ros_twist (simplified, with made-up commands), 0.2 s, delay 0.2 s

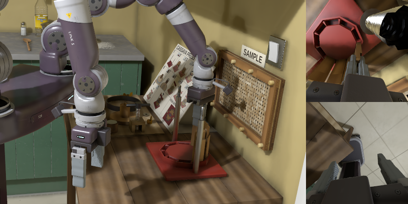R 311 -159 142, 0 0 -100, 0 -100 0, 94. L 497 320 123, 0 0 -100, 40 92 0, 8. Base. Camera 653 -962 624, -23 92 -33, 96 26 7

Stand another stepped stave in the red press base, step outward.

right_twist: {linear: {x: 0.000, y: 0.000, z: 0.000}, angular: {x: 0.00, y: 0.00, z: 0.00}}
right_gripper: {position: 0.094}
left_twist: {linear: {x: -0.002, y: 0.002, z: 0.003}, angular: {x: 0.00, y: 0.00, z: 0.00}}
left_gripper: {position: 0.030}
cmd_vel: {linear: {x: 0.000, y: 0.000}, angular: {z: 0.00}}
